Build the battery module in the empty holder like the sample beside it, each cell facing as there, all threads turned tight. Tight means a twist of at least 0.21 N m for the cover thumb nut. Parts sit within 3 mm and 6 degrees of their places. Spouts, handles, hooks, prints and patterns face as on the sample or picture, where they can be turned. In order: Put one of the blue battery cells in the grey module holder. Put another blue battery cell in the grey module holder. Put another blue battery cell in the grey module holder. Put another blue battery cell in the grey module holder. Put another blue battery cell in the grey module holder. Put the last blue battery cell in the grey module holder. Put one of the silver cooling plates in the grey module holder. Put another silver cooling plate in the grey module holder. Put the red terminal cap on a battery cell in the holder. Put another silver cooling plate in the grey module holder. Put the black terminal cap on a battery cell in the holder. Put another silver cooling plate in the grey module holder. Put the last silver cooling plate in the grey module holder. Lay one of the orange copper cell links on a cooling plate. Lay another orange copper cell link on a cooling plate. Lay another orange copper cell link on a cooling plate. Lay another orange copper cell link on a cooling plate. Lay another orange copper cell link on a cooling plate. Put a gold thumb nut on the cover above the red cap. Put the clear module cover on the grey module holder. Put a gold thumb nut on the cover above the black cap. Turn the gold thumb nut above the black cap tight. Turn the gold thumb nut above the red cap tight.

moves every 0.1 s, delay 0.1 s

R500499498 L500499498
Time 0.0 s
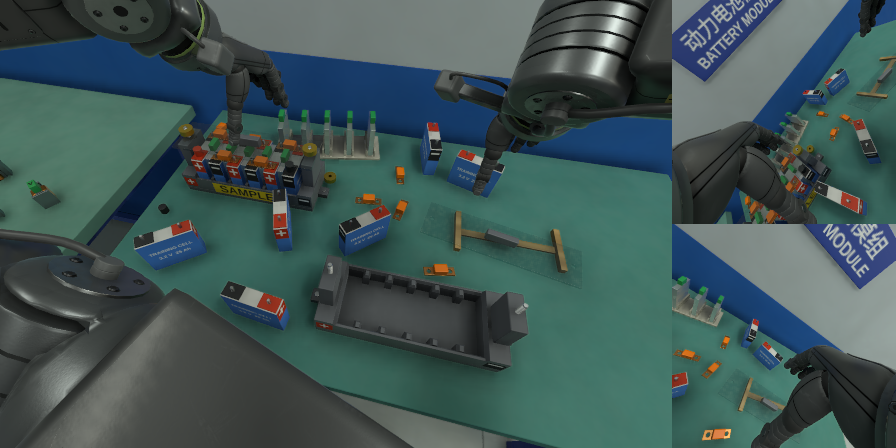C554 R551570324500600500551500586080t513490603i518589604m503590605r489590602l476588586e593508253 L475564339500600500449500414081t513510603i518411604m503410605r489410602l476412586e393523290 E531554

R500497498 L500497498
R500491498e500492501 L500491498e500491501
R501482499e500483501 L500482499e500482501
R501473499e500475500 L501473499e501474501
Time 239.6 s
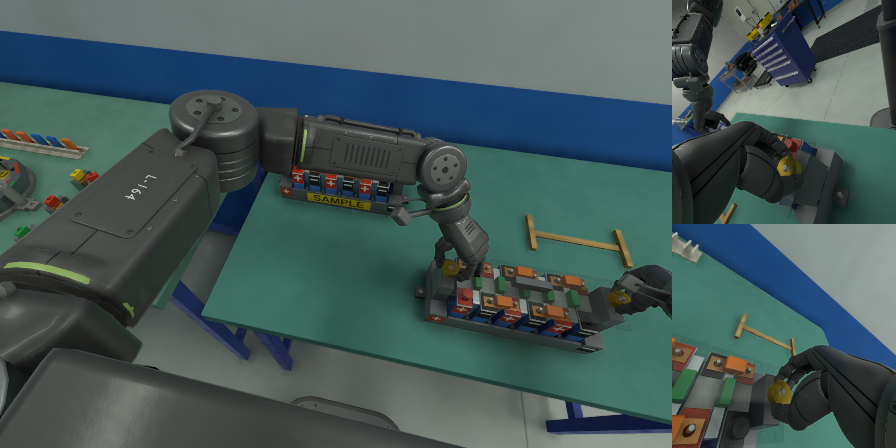C555 R619623296499600500568501573019t507524603i521556605m504557604r492534551l483533546e629555211 L551624311500600500433500574020t520476604i519443606m504445604r492466551l483466546e466564321 E512555

R500498499500516499500t514530487i498488496r500500498l500500498 L498499497500515500500t492469486i499520493m501511496r500500498l500499498
R500498498500515499500t516530487r500501498 L498499498500514500500
R500498499500514499500 L498499498500514500500t489470486m501510496r500499498
R500498499500514500500t518530487i496488496m500489496l500501500 L497499498501514500500t487469486l500499499
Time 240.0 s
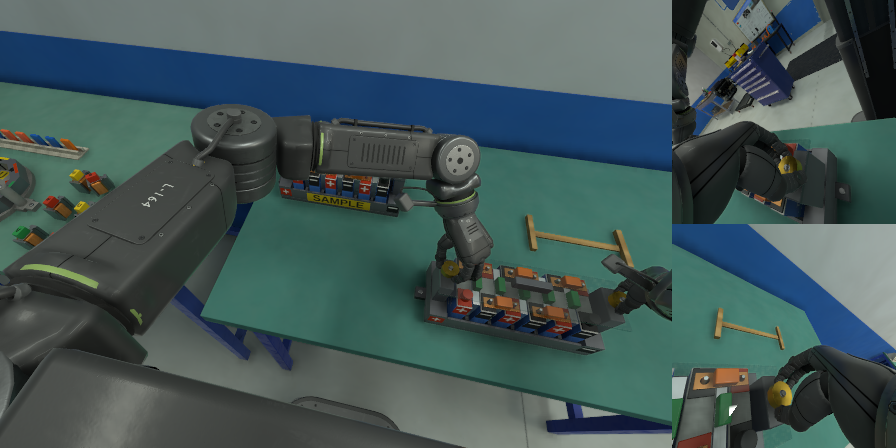C555 R618623296500600500582500557019t504524603i521554604m505557604r492534549l482533544e629555217 L551623311501600500450501587018t523475604i519443606m503447604r492466549l482466544e470566319 E512555

R499498499500515500500 L497499498501514500500e514498496
R496499501500514500500t519530486i496487495r499501499l500501500e501493521 L497499497500514500500e510497496
R496499501500514500500 L496499497500515501500t491468484m502508496r499499499
R498497501500511499500t520529486i497484494m500493497l500501499e500477524 L496499497500512501500e512500495
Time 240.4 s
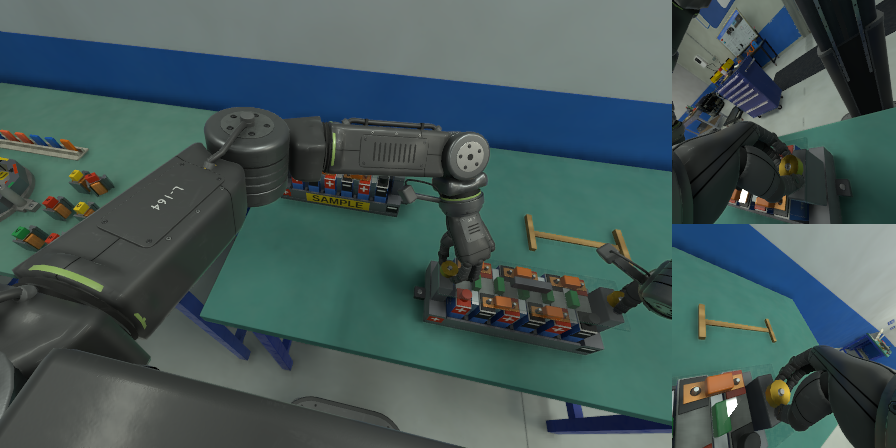C555 R618624296499600500590501543017t505526603i520557605m505554603r492535548l482534543e629554221 L551623311501600500464500593019t518476605i519442606m503448604r492465548l482465543e474566318 E512555

Lt490468484m502506497
R499497501500504499500
hold
hold
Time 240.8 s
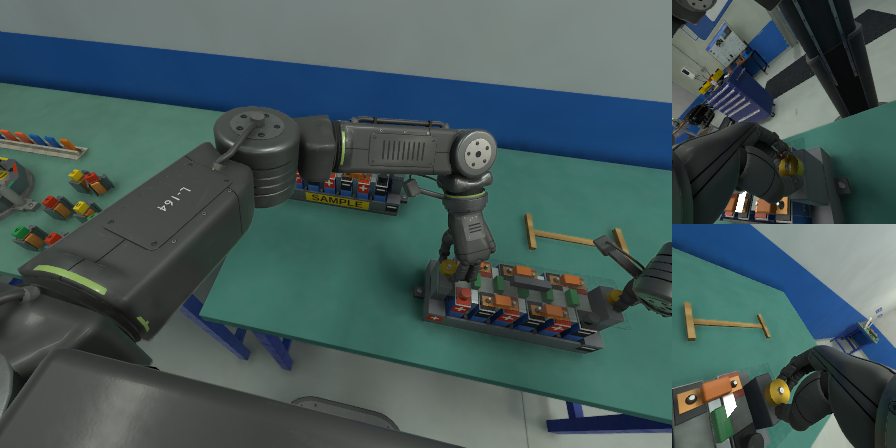C555 R618623296500600500594500535016t505527602i519557605m505554603r491535547l482535542e629549226 L551623311500600500473500596019t517477604i521442606m504448604r491464547l482465543e476565318 E512555

R498497502t516526489i498485495m500494498r500501500 Lt494470487i497518494m501507497
Rt510512497i499493498m500497499 L496499498500501500500t496486496i499508498m501503499
Rt500499500i500501500m500501500r500499500 Lt501500500i500499500m501500500
R498497502r500499500e501502501 L496499498500497500500t500501500m500499500
Rt501499500i500502500m500502500 L496499498500478500500t499501500i500498500m500498500
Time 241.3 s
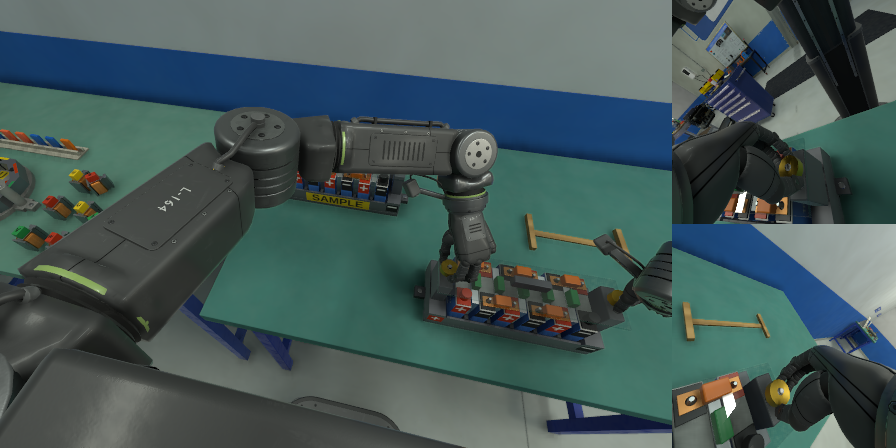C555 R618623296500600500594500534018t503525603i519557605m505554603r491536547l482535542e629548227 L551623311500600500473500596021t518478605i521442606m504447604r491464547l482465543e476565318 E512555

R498497500500497500500t503499500i500502500m500502500 L495500498501456500500t498501500i500498500m500497500
R497497501500478500500t503498500i500504500m500504500 L496500499500440500500t499503500i500496500m500496500e454486515
R497497500501460500500t507488501i500510500m500512501r500500503l500499503 L497499499500437499500t495499500i499505500m502498501r500502509l500502508
R500492499501461500500t509486501i501509500m501514501r500499503l500499502e496523452 L499498498499455499500i499507500m502498501
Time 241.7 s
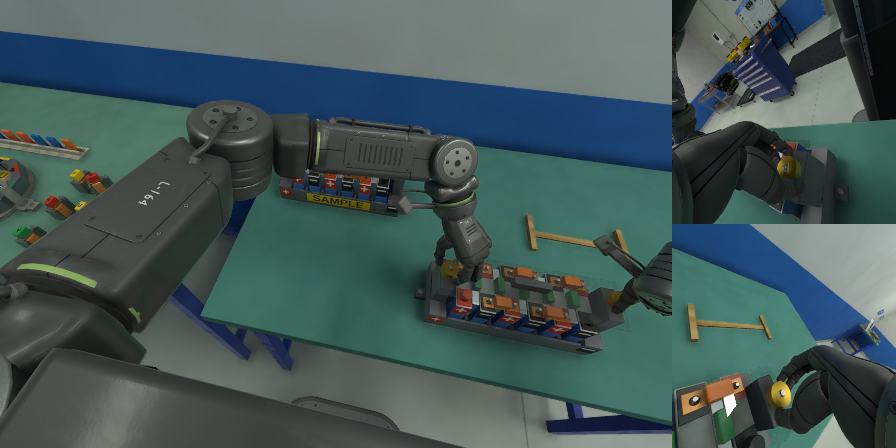C555 R618623296500600499591501541025t503522603i519560605m505558603r491535547l482535542e630550224 L551624311499600501437499578027t517480605i521439606m503442604r491464547l482465543e467564321 E512555

R502486497501474499500t507490501i501505500r500499506l501498505e496512466 L500498497499476499500t497499500
R503476498501484500500t504497501m500502501l500499502e496504478 L500499499499492499500t500492498i499504498m500503499r500500502l501500501
R503470499500485500500m500497501l501498503e495504478 Lt502479494i499508497m500509497r500500498l501500498
R507467498500483500500r500500502l500499502e494504475 Lt502477493m500509497
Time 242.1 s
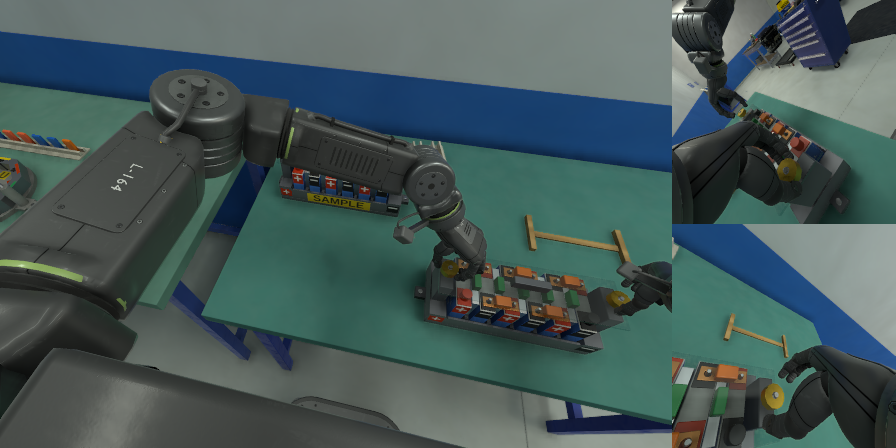C555 R619619297500600500570500572047t512510604i520568605m505571605r491534553l482533547e628557210 L551624311500600500412499547025t513480605i520444606m505441605r491466556l482467550e461558323 E512555

R512469496500481500500r500500502e493505475 L499498499500504500500t502478492i498510497m500508497r500500497l501500498
R515473495501481500500l500500501e493505477 L500499499501523500500t502476491i498512496m500510496l501500498
R515476496501481500500l500500501e494505482 L500499499501545500500t502473489i498514495m499512495r500500498
R511482497501485500500e495506489 L500499499500561500500t501471487i498516495m499513495r500500498l500500498
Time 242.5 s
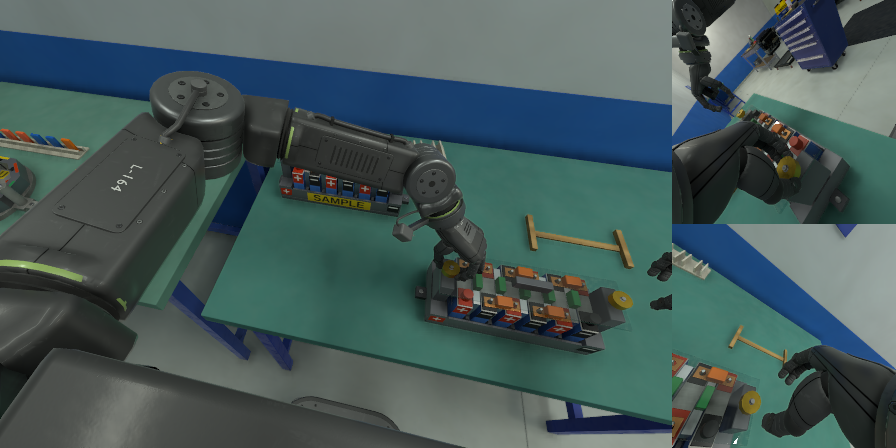C555 R623608296500600500553500585045t512511604i520568605m505568605r492534555l482532549e626558201 L551623311499600501415499553021t515477604i520443605m505443605r491466553l483467547e462559322 E512555

R507487498500490500500e498502494 L499499498499563500500t498470486i497517494m500513495r500500498l500500498
R503493498500495499500e499501498 L498498497498546499500t494471487i497518494m501511496r500500498
L497498497t488472487i498520493m501509496r500500498l500500498
L496498498500509500500
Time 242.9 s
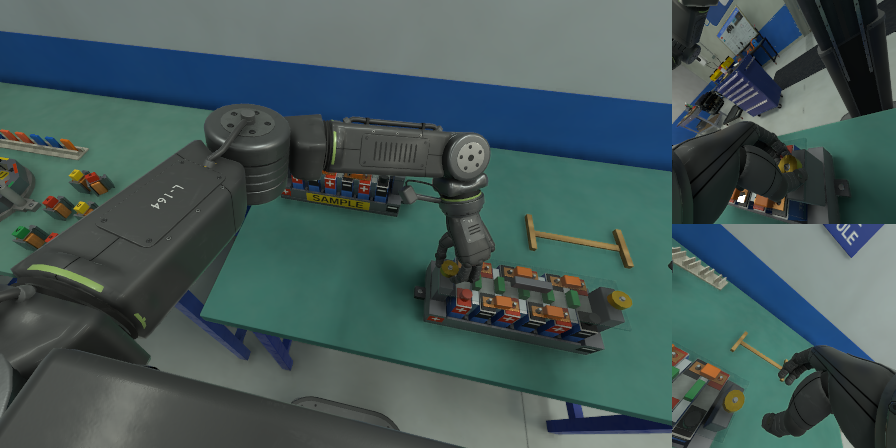C555 R626603295499600500540500592045t512511604i520568605m505568605r492534555l482532549e624559198 L551623311500600500467500594017t527474603i518442605m504448603r492467550l482467545e475565318 E512555

R496497499500500500500 Lt482472487r500499498l500499499
L496498498t481472486l500499499
Lt492473488i499516495m502509496
Lt497480492i499512497m501508497
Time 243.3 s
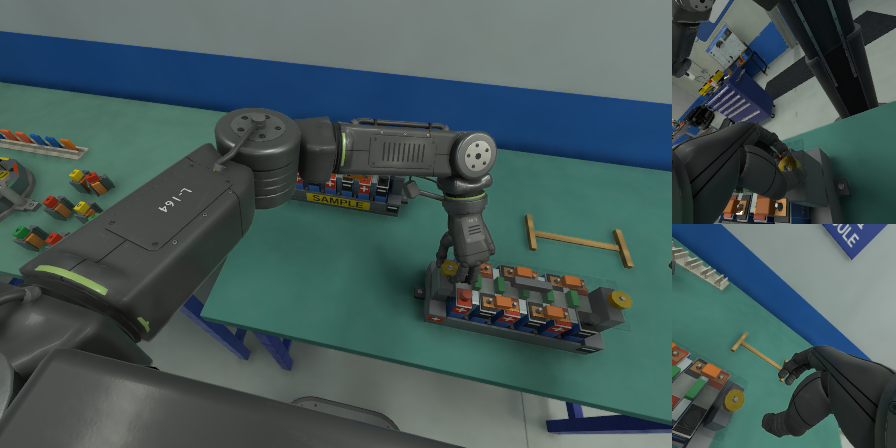C555 R626603295500600500539500592045t512511604i520568605m505568605r492534555l482532549e624559198 L551624311500600500474501596016t526473603i519443605m502446604r492466548l482466544e477566317 E512555

Lt498493498i500503499m500504498
Lt500504501i500497501m499502500
Lt500505501i500496500m500500499
Lt499505500i499496500m500500499
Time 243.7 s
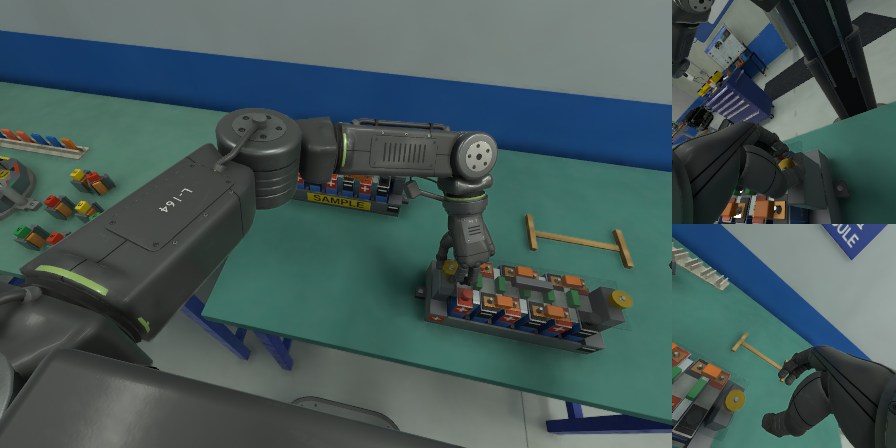C555 R626603295500600500539500592045t512511604i520568605m505568605r492534555l482532549e625559198 L551623311500600500475500597014t527471602i520445605m503445604r492466548l482466543e478566317 E512555

L499498500t499504500i499496500m499499499
L499497500t497509501i500494500m500495500r500500502l500500501
L499492500500497500500t492516502i501490500m501487501l501502502
L498486499500495500500t489513501i501493500m502489501r500501505l500501504
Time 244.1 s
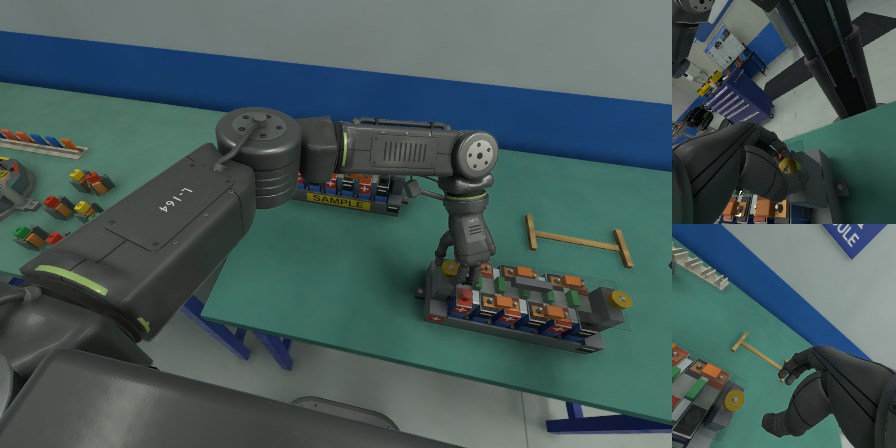C555 R626603295500600500539500592045t512511604i520568605m505568605r492534555l482532549e624559198 L551623311500600500475500597024t526477603i519439605m502442604r492466548l482466543e477565317 E512555

L496476499500490500500t490507501m502494501r500500503e488484507
L494469500500486500500r500500502l500500502e481478509
L489467501500482500500t497500500r500500502l501500501e475476511
L485470502500481500500t498500500m501500500l501500501
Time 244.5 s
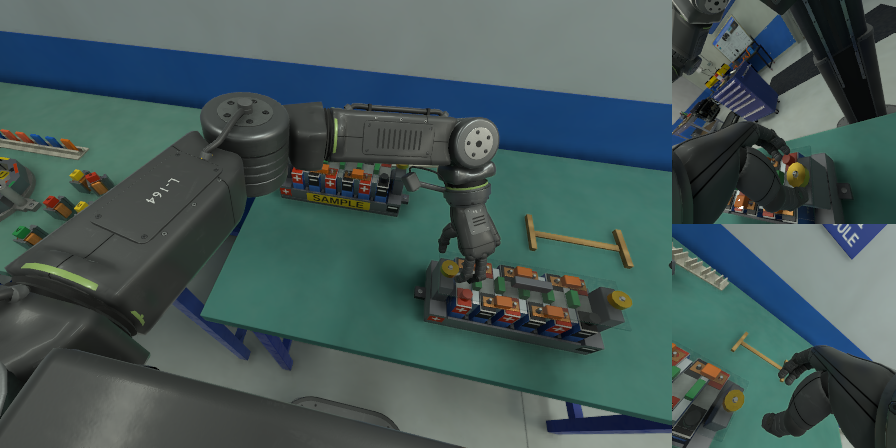C555 R626603295500600500539500592045t512511604i520568605m505568605r492534555l482532549e624559198 L550616311500600500465500594045t515489605i520432605m504432605r492466552l482467547e473561319 E512555

L483473502500481499500r500500502l500500501
L484476502500482499500t499500500r500500502l500500501
L487482501499486500500l500500501
L491487500499490500500l500500501
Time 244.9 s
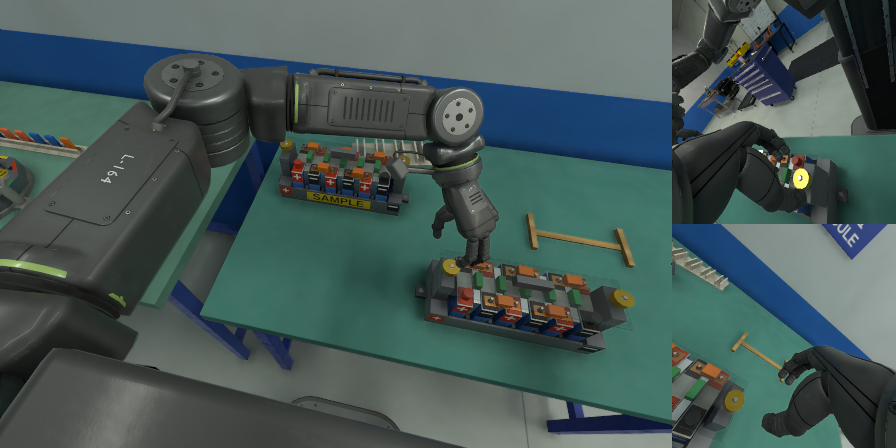C555 R626602295500600500539500592045t512511604i520568605m505568605r492534555l482532549e625559198 L546605312501600501445500583045t513489604i520432605m505432605r492466555l482467548e462552323 E512555

L495493500l500500501
L498497500500498500500
hold
L499499499
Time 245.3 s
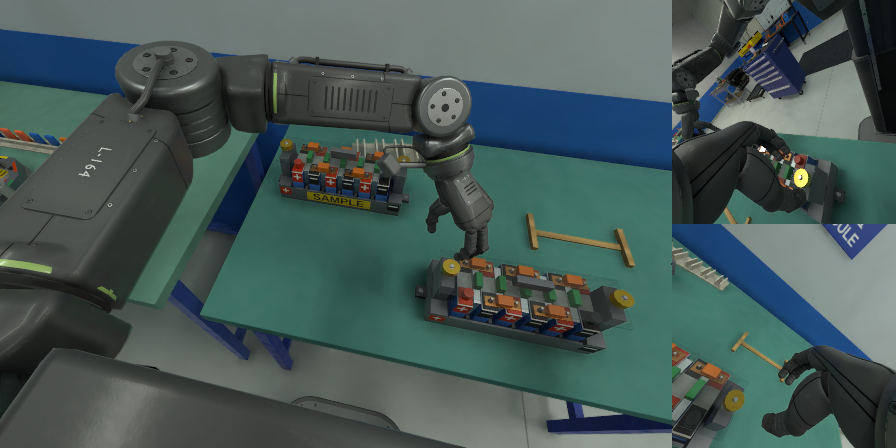C555 R626602295500600500539500592045t512511604i520568605m505568605r492534555l482532549e625559198 L544602312500600500437500578045t513489604i520432605m505432605r492466555l482467550e458550323 E512555

hold
hold
hold
hold
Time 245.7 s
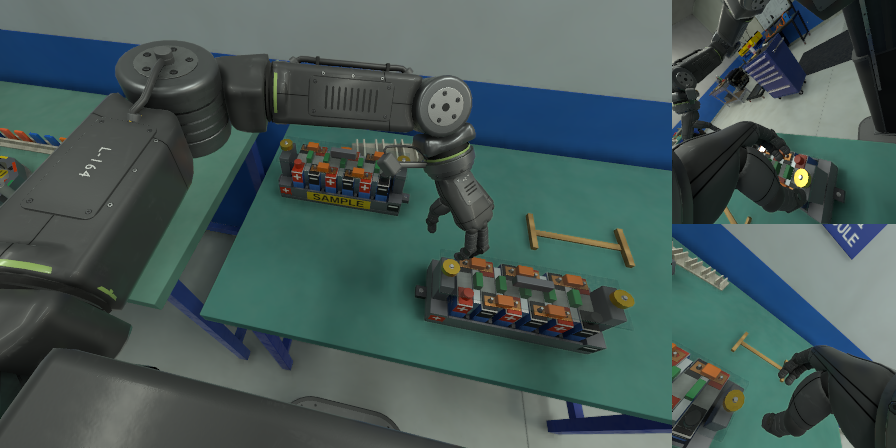C555 R626602295500600500539500592045t512511604i520568605m505568605r492534555l482532549e625559198 L544602312500600500437500578045t513489604i520432605m505432605r492466556l482467550e458550323 E512555

hold
hold
hold
hold
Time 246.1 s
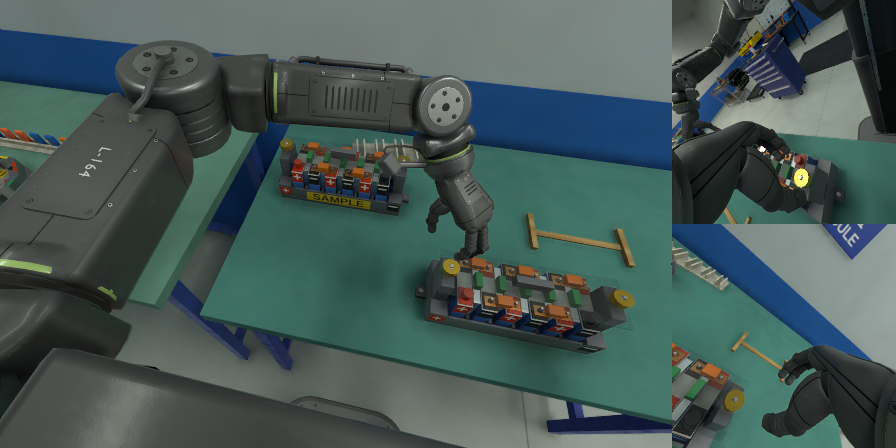C555 R626602295500600500539500592045t512511604i520568605m505568605r492534555l482532549e624559198 L544602312500600500437500578045t513489604i520432605m505432605r492466556l482467550e458550323 E512555

done
